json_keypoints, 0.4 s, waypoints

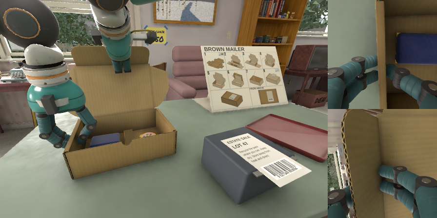R 634 -18 215, 86 -4 -51, -51 -3 -86, 0, tips 0 -13 147, 12 3 144, -12 3 143. L 510 106 54, 18 1 -98, 0 -100 -1, 5, tips 0 11 144, 12 -12 146, -12 -10 146. Base. Camera 192 -24 249, 89 -24 -39, -26 -97 0
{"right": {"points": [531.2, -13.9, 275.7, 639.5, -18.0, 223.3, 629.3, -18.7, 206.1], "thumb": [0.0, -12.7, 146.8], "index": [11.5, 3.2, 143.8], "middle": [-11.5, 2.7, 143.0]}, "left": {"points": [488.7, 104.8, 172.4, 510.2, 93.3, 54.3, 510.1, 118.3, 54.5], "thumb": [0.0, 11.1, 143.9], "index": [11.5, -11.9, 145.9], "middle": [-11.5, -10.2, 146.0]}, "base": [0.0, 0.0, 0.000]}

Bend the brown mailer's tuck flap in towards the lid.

{"right": {"points": [527.4, -13.6, 235.1, 642.5, -17.2, 200.0, 635.1, -17.6, 181.4], "thumb": [0.0, 5.0, 139.0], "index": [11.5, -0.4, 141.9], "middle": [-11.5, -0.3, 142.4]}, "left": {"points": [490.3, 105.3, 171.9, 511.8, 96.3, 53.7, 511.7, 116.3, 53.9], "thumb": [0.0, 1.6, 139.2], "index": [11.5, -2.9, 142.6], "middle": [-11.5, -3.1, 143.4]}, "base": [-0.4, 0.5, -0.001]}
